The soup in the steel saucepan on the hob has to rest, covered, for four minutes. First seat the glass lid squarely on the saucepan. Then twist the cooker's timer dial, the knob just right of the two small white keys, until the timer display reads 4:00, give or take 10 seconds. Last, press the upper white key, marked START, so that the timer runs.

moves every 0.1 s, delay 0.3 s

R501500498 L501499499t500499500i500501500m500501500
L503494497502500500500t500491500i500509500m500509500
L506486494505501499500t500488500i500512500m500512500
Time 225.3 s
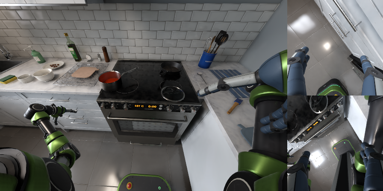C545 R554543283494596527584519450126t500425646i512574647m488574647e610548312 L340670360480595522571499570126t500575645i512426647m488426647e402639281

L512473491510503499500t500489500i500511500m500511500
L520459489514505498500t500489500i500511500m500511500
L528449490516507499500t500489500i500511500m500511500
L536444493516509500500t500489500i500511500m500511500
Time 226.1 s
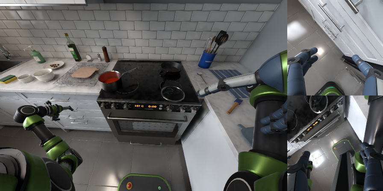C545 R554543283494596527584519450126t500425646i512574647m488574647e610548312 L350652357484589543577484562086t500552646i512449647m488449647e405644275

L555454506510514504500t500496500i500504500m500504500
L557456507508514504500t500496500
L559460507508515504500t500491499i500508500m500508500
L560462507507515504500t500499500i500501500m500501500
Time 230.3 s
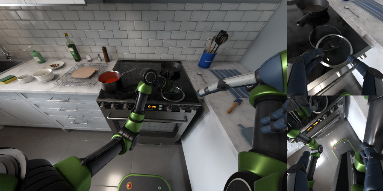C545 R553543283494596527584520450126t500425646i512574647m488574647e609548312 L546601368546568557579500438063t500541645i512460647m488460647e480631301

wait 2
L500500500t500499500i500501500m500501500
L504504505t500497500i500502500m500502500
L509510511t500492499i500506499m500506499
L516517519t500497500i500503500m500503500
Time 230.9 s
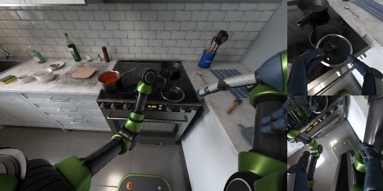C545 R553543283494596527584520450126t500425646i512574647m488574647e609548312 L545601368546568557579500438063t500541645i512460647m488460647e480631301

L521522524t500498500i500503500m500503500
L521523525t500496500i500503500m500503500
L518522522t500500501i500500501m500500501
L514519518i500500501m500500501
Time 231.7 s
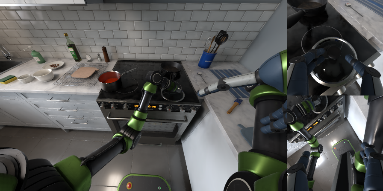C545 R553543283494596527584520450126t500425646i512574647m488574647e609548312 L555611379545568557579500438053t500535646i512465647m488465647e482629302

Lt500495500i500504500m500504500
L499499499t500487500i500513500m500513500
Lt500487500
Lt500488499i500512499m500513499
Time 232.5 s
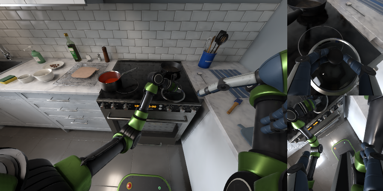C545 R553543283494596527584520450126t500425646i512574647m488574647e609548312 L557614382546568558579500438036t500527647i512476647m488472648e482629302

Lt500493498i500505498m500506498
Lt500482494i500513495m500514495
Lt500472489i500520492m500521492
Lt500470488i500521493m500523492
Li500520493m500521493
L499501500t500472489
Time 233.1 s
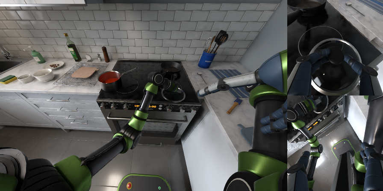C545 R553543283494596527584520450126t500425646i512574647m488574647e609548312 L557614382545568558579500438035t500529646i512479646m488476647e482629302

Lm500519494
hold
hold
L497492500
L495481500499499499500i500521492
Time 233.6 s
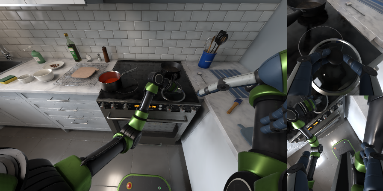C545 R553543283494596527584520450126t500425646i512574647m488574647e609548312 L557614382545568558579501438030t500527645i512480646m488480645e482629302

L488465502499495499500
L479452503500489500500
L465448506500484500500
L453450508500481501500t500474490i500523491
L443457511500480501500
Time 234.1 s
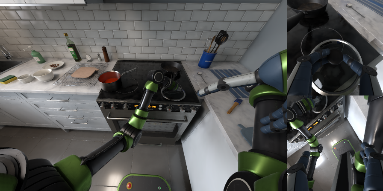C545 R553543283494596527584519450126t500425646i512574647m488574647e609548312 L555609382544568558579500439029t500526644i512479646m488479646e483627304

L438463512500480501500
L435470513500480501500
L434474514500480501500
L432479514500480501500
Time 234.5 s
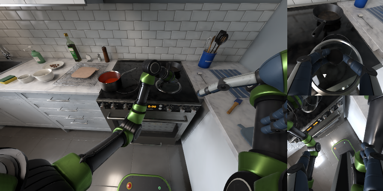C545 R553543283494596527584520450126t500425646i512574647m488574647e609548312 L542593385531569566590501456029t500526644i512479646m488479646e482622309

L431482514500480501500
L431485514500480501500
L430487515500480502500
L430489515500480502500
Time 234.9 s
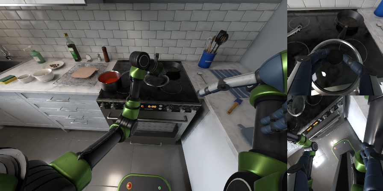C545 R553543283494596527584520450126t500425646i512574647m488574647e609548312 L520585390515569571597502477029t500526644i512479646m488479646e477619314

L430491515501480502500
L430493515501480501500
L430495515501480501500
L429496515500480501500
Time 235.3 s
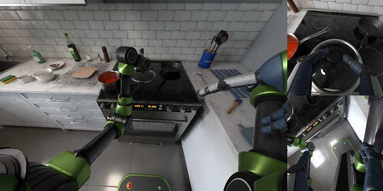C545 R553543283494596527584520450126t500425646i512574647m488574647e610548312 L497581396498569572600504500029t500526644i512479646m488479646e469618318

L429497515500480502500
L429499515500480502500
L430500515500480501500
L433502515500480501500
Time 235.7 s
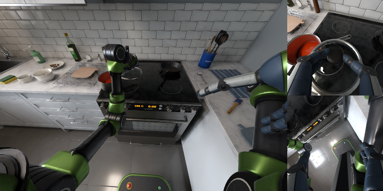C545 R553543283494596527584520450126t500425646i512574647m488574647e610548311 L474579401481569570597505522029t500526644i512479646m488479646e460617320

L438503514501482501500i500524490
L449504511501485502500
L463503507501489501500
L478502503
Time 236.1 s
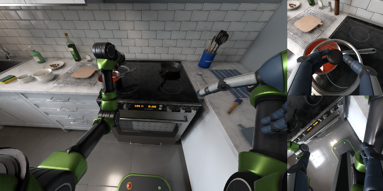C545 R553543283494596527584519450126t500425646i512574647m488574647e610548311 L450579407464569563590506544029t500526644i512479646m488479646e451615322

hold
hold
hold
hold
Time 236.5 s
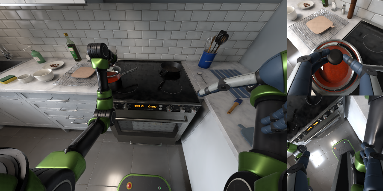C545 R553543283494596527584519450126t500425646i512574647m488574647e610548311 L436581410455568558582507556029t500526644i512479646m488479646e446615323

hold
hold
L501498498
hold
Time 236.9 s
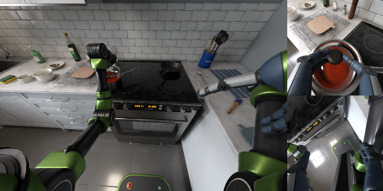C545 R553543283494596527584519450126t500425646i512574647m488574647e610548311 L435581410455568558582507557029t500526644i512479646m488479646e446615323

hold
hold
hold
L499505497501500501500
L499512495502500501500
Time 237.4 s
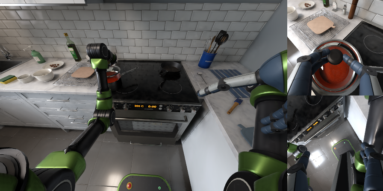C545 R553543283494596527584519450126t500425646i512574647m488574647e610548311 L435581410455568558582507557029t500526644i512479646m488479646e446615323

L499519494503500501500
L499521494504500501500
L499519495
L500516496
L500513497i500524489m500517495
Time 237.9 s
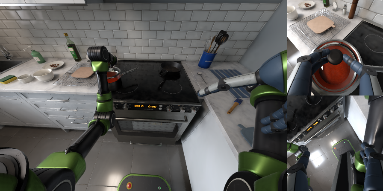C545 R553543283494596527584519450126t500425646i512574647m488574647e610548311 L435584409454567559582506557029t500526644i512479646m488479646e446619320

L500511498
L500507499
hold
L500501498
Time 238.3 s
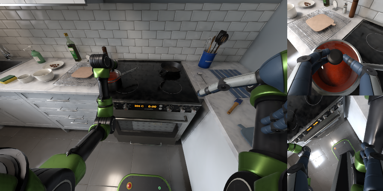C545 R553543283494596527584519450126t500425646i512574647m488574647e610548311 L435591408454565560582506557029t500526644i512479646m488479646e446625316

hold
hold
Lt500487496i500513495m500509497
Lt500499500i500501500m500501500
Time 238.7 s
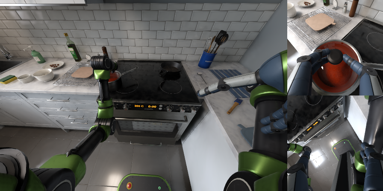C545 R553543283494596527584519450126t500425646i512574647m488574647e610548312 L435592409453565560582506557029t500526644i512479646m488480646e446626315

L500500498t500501500i500499500m500498500
L500499498t500502500i500498500m500497500
Lt500503500i500497500m500496500
L500497498t500499500i500500499m500500499
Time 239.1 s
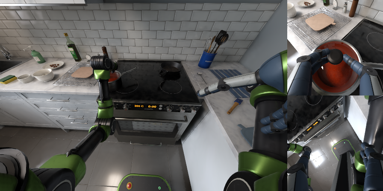C545 R553543283494596527584519450126t500425646i512574647m488574647e610548312 L435592409453565560582506557031t500527645i512479647m488479646e446626315

L504491493t500508500i500489500m500490500
L509484487t500513501i500484500m500484501
L519476477501500500500
L530473469503499500500t500505500
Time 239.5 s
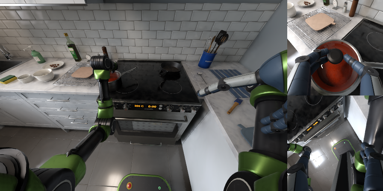C545 R553543283494596527584519450126t500425646i512574647m488574647e610548312 L435592408454565560582506557036t500530645i512476647m488476646e446626315

L544482464507498499500
L554496463510498499500
L559511464512498499500
L559519464514499499500
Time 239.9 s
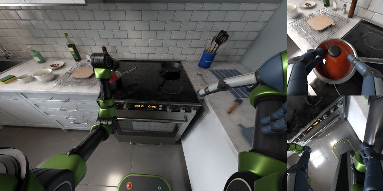C545 R553543283494596527584519450126t500425646i512574647m488574647e610548312 L441586402453564561582505557063t500541646i512461647m488461647e450624316

L558524463515500499500
L556527461515502500500
L554528459515503501500
L553528457516505502500
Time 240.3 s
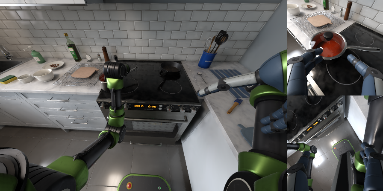C545 R553543283494596527584519450126t500425646i512574647m488574647e609548312 L459587391453556568581497559063t500541645i512460647m488460647e462633306

L552527456516507502500
L551527455516509503500
L550527454515511504500
L550528455515513505500
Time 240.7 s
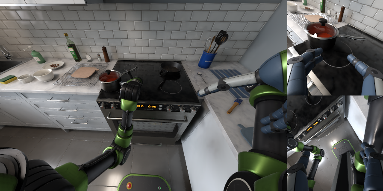C545 R553543283494596527584519450126t500425646i512574647m488574647e609548312 L478596378455544578582487555063t500541645i512460647m488460647e468647285

L549528456514515506500
L550530457513516506500
L551532460511517506500
L551534462510517507500
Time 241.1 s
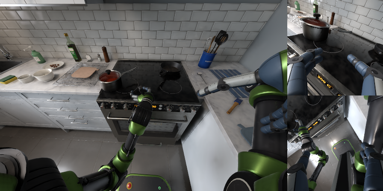C545 R553543283494596527584519450126t500425646i512574647m488574647e609548312 L495604364463527589589482542063t500541645i512460647m488460647e462656263

L551536466509516507500
L551539469508516507500
L552542473506515508500
L552543477505514508500
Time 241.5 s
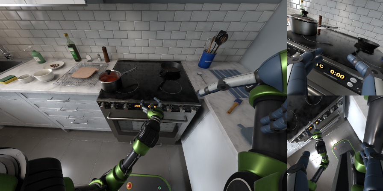C544 R554543283494596527584519450126t500425646i512574647m488574647e609548313 L513614351479512597596484523063t500541645i512460647m488460647e452659248

L551542482504512508500
L548539487503511507500
L540532492502508506500
L529523495501505505500
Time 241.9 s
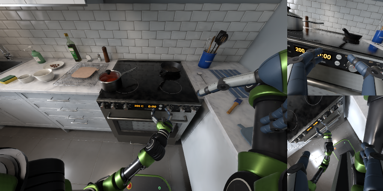C544 R554543283494596527584519450126t500425646i512574647m488574647e609548313 L530627342495503600599491505063t500541645i512460647m488460647e447660244

L517513497
L507506499500502501500
L502501499500501500500
hold
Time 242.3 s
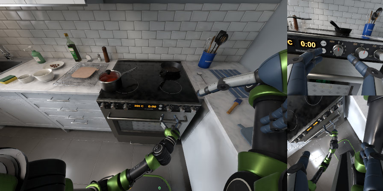C545 R554543283494596527584519450126t500425646i512574647m488574647e609548313 L545639338505500600600499495063t500541645i512460647m488460647e450660245

hold
hold
L499499506t500495500i500505500m500505500
L500499513
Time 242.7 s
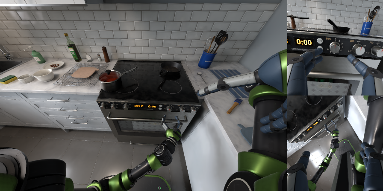C545 R553543283494596527584519450126t500425646i512574647m488574647e609548313 L547641338506500600600500494063t500541645i512460647m488460647e451660246

L500500523t500495500i500505500m500505500
L501500529t500497500
L500500530t500488498i500509499m500510498
L501500528t500497500i500503500m500503500
L500500523t500487497i500511498m500511498
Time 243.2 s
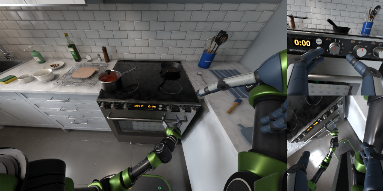C544 R553543283494596527584520450126t500425646i512574647m488574647e609548313 L547641342506500600600500494054t500536645i512465647m488465647e452660247

L500499519t500503501i500499500m500499500
hold
L499499505
hold
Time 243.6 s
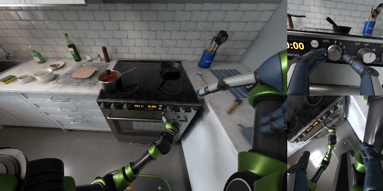C545 R553543283494596527584520450126t500425646i512574647m488574647e609548312 L548641351506500600600500494040t500528644i512471646m488471646e456659250

Lt500496500i500504500m500503500
Lt500488500i500511500m500511500
Lt500488500i500511501
Lt500497499i500502500m500502500
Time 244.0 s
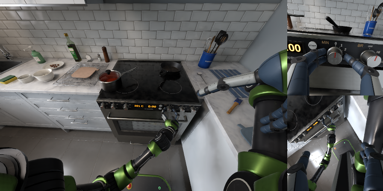C545 R553543283494596527584520450126t500425646i512574647m488574647e609548312 L548641354506500600600500494045t500532645i512469646m488470646e458659251

Lt500490496i500506498m500506498
Lt500480491i500514494m500514495
Lt500474488i500518493m500519493
Lt500476489
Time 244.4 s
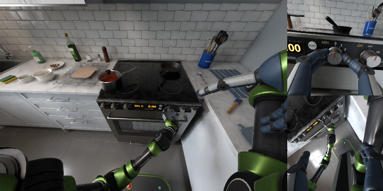C545 R553543283494596527584520450126t500425646i512574647m488574647e609548313 L548641354506500600600500494030t500524646i512477647m488476646e457659251

Lt500475489i500519493m500520493
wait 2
L499500499501500508500
L499500499501500518500
L499500499502500532500
L498499499502500543500
